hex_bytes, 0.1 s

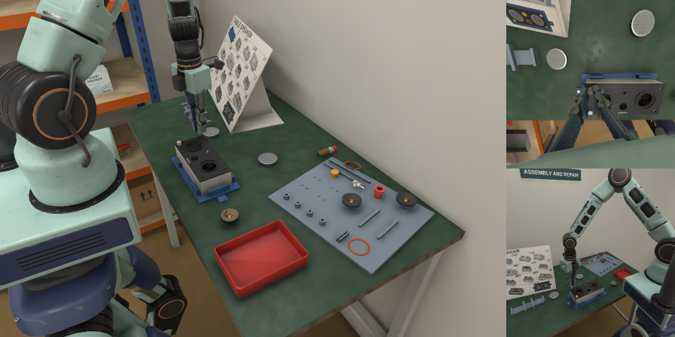R -175 527 883, 0 100 0, 69 0 -72, 11. Base. Camera 635, -2 62 79, 100 3 0

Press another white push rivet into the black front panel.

800800800800800800FFF800800800
